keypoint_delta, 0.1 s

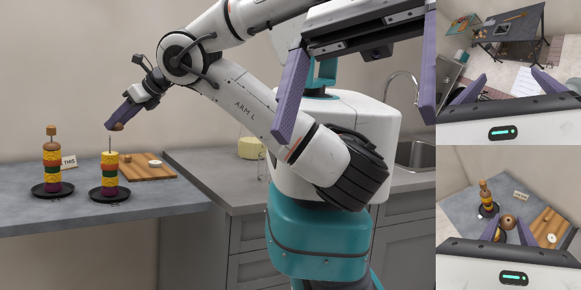R -286 280 1282, -65 70 30, 41 0 91, 48. L 124 70 401, -26 66 -71, -76 31 57, 128. Base. Camera 494, 1 25 97, 100 -6 0

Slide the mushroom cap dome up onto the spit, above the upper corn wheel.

R497493466502499497494499490 L500500500 B500500500
